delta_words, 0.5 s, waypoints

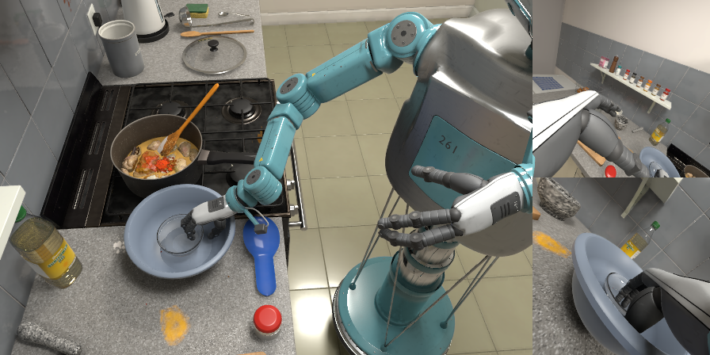R -167 895 555, -29 96 -3, -95 -29 -12, 29, tips 15 25 124, 21 69 125, 4 69 125. L 188 465 347, -75 44 49, 55 2 83, 96, tips 15 12 123, 21 -106 124, 4 -106 125. Camera 941, -1 77 64, 100 1 0

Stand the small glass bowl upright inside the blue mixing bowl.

R right 27 up 92 away 3 tipnear 1 tipleft 9 close 1t500500500i500500500m500500500
